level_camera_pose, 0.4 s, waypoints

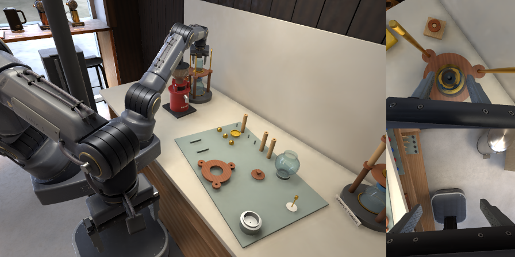R -117 463 260, 0 100 0, -80 0 -60, 110. L 59 534 1419, 2 91 42, 100 0 -6, 60. Base. Camera 781, 2 60 80, 100 -4 0
R471616315500600500420500440110 L515634605502591542600500494060 B500500500

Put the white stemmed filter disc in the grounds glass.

L520617599
